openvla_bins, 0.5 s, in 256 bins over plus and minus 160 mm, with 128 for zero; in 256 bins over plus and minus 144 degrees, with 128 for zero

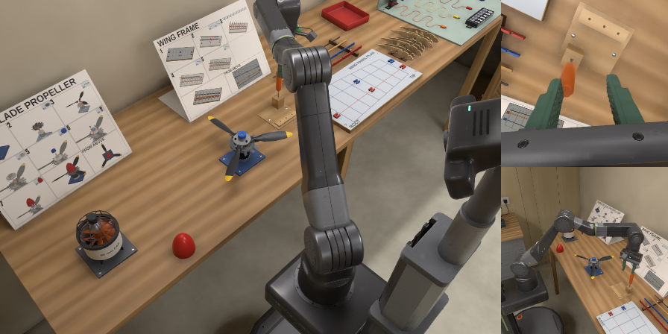R 109 -328 1480, 0 67 74, -27 71 -65, 44. Base. Camera 1068, 0 -67 -75

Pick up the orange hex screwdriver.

136 120 138 128 132 132 102 128 128 128
